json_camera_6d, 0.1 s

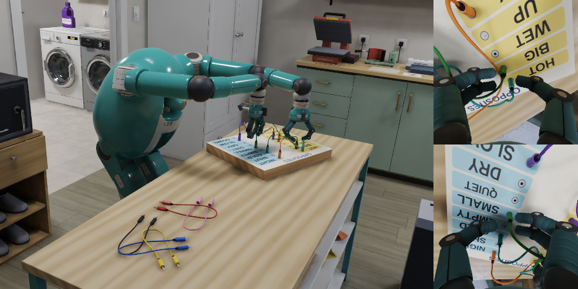R 155 -31 1838, -5 94 34, 47 -28 84, 26, tips 0 -22 129, 12 22 130, -12 22 130. L 345 -16 1862, -2 94 33, 99 -4 17, 29, tips 0 24 130, 12 -23 131, -12 -22 131. Base. Camera 705, 6 -93 -35
{"right": {"position": [0.155, -0.031, 1.838], "rotation": [-0.879, -0.208, 0.428, 0.473, -0.280, 0.835], "gripper": 0.026, "thumb": [0.000, -0.022, 0.129], "index": [0.012, 0.022, 0.130], "middle": [-0.012, 0.022, 0.130]}, "left": {"position": [0.345, -0.016, 1.862], "rotation": [-0.169, -0.331, 0.928, 0.985, -0.038, 0.166], "gripper": 0.029, "thumb": [0.000, 0.024, 0.130], "index": [0.012, -0.023, 0.131], "middle": [-0.012, -0.022, 0.131]}, "base": [0.000, 0.000, 0.000]}

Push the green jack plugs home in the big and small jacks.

{"right": {"position": [0.134, -0.048, 1.814], "rotation": [-0.879, -0.210, 0.428, 0.473, -0.280, 0.835], "gripper": 0.026, "thumb": [0.000, -0.020, 0.128], "index": [0.012, 0.021, 0.130], "middle": [-0.012, 0.021, 0.130]}, "left": {"position": [0.343, -0.029, 1.865], "rotation": [-0.178, -0.331, 0.927, 0.984, -0.046, 0.173], "gripper": 0.029, "thumb": [0.000, 0.024, 0.130], "index": [0.012, -0.023, 0.131], "middle": [-0.012, -0.023, 0.131]}, "base": [0.000, 0.000, 0.000]}
